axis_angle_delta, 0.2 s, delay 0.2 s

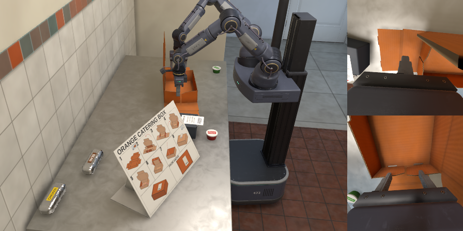R 515 -157 89, 0 0 -100, 100 -1 0, 75. L 543 184 104, 1 0 -100, -2 -100 0, 0. Base. Camera 690 1823 1046, -6 -83 -55, -100 6 2

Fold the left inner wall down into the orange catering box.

right position: -0.1 0.0 -0.7; rotation: 0.52 0.83 -0.20 0.4; gripper: 7.6
left position: -1.6 9.0 -1.9; rotation: 0.43 0.62 -0.66 0.9
base: 0.0 0.0 0.0
